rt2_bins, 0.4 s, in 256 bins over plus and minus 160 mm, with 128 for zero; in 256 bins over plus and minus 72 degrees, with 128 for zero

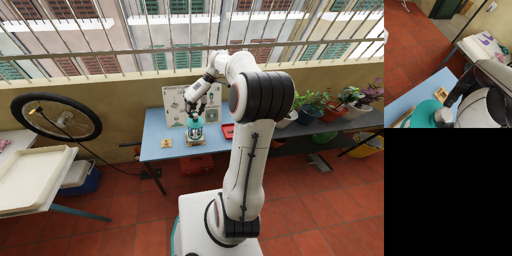R 553 42 1113, 0 -1 -100, -32 95 -1, 14, tips 21 42 176, 22 91 178, 9 62 105, -14 57 93, -30 55 84. Base. Head -9 49. Camera 19 145 1615, 65 -10 -75, -15 -99 0

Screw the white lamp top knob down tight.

0 128 128 127 129 128 88 255 128 134 125 129 122 126 128 128 123 128 128 123 129 129 124 128 128 128 128 128
